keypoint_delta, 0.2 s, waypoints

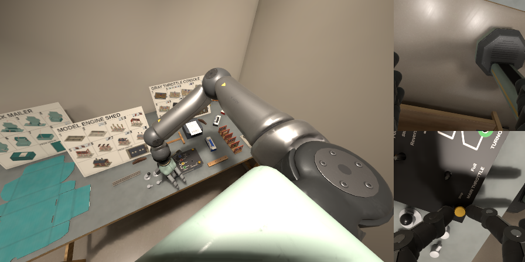R -145 680 290, 0 100 1, 78 1 -62, 12, tips 0 -15 145, 23 86 141, 0 15 147, -23 79 145. L -547 354 -134, 0 100 0, 82 0 57, 126, tips 0 76 145, 23 -74 147, 0 -74 147, -23 -74 147. Base. Head -34 49. Camera 738, 0 75 66, 100 0 0

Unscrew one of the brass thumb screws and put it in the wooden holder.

R500501500510499514489500487t500499500i500500500m500501499r500500500 L500500500 B500500500
